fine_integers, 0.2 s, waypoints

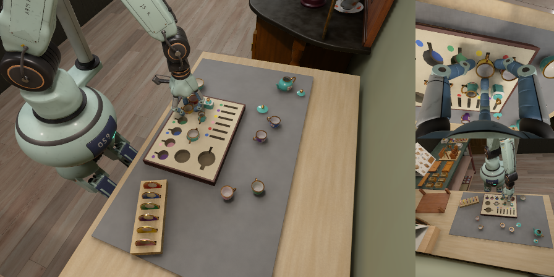R 324 179 54, -1 0 -100, 34 94 0, 41, tips 0 -28 146, 25 14 146, -24 14 147. Base. Camera 660 -344 682, -28 53 -80, 93 36 -8
32438,17891,5364,-5452,-30833,21,4083,0,-2840,14646,2509,1444,14629,-2407,1410,14676,0,0,0

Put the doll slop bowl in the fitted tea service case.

32438,17892,5864,-5450,-30833,22,4132,0,-2880,14642,2474,1444,14618,-2477,1423,14671,4,-2,0
